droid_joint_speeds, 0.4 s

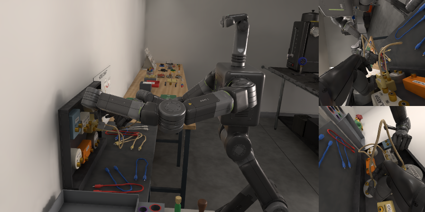R joints 43 17 -44 96 43 -53 -28, 547 28 974, 50 14 -85, 28 91 31, 0, tips 17 36 106, 19 54 108, 6 45 63, -11 43 56, -22 42 51. L joints 79 31 -65 51 128 -87 -146, 598 142 1076, 48 -62 -62, 81 58 4, 5, tips 18 -32 106, 18 -62 108, 7 -43 74, -10 -40 66, -22 -39 60. Torso joints 352. Base. Camera 326 1339 1513, 2 -96 -29, -100 -3 4

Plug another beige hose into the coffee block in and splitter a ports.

[0.00, 0.06, -0.10, -0.15, 0.31, 0.67, -0.66, 1.00, 0.000, 0.000, 0.000, 0.000, 0.000, 0.000, 0.000, 0.000, 0.000, 0.000, 0.000, 0.000, 0.000, 0.000, 0.000, 0.00, 0.00, 0.00, 0.00, 0.00, 0.00, 0.00, 0.94, 0.000, 0.000, 0.000, 0.000, 0.000, 0.000, 0.000, 0.000, 0.000, 0.000, 0.000, 0.000, 0.000, 0.000, 0.000, 0.000, 0.000, 0.000, 0.000]
